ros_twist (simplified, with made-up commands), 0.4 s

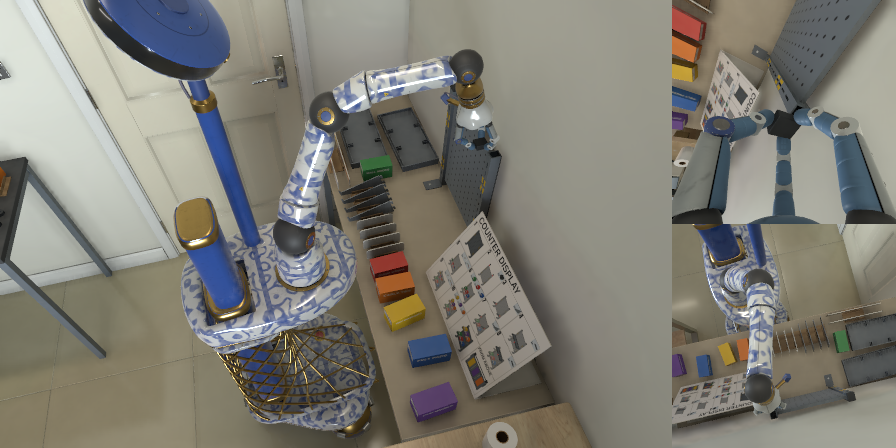R 581 9 1277, 27 -3 -96, 96 -8 27, 27, tips 0 -21 146, 19 11 146, -19 11 146. Base. Camera 7 -838 2217, 12 60 -79, 95 -29 -8

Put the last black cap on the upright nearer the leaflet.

twist: {linear: {x: 0.100, y: -0.011, z: -0.028}, angular: {x: 0.00, y: 0.00, z: -0.01}}
gripper: {position: 0.012}
thumb: {thumb_x: 0.000, thumb_y: 0.000, thumb_z: 0.000}
index: {index_x: 0.000, index_y: 0.000, index_z: 0.000}
middle: {middle_x: 0.000, middle_y: 0.000, middle_z: 0.000}
cmd_vel: {linear: {x: 0.000, y: 0.000}, angular: {z: 0.000}}
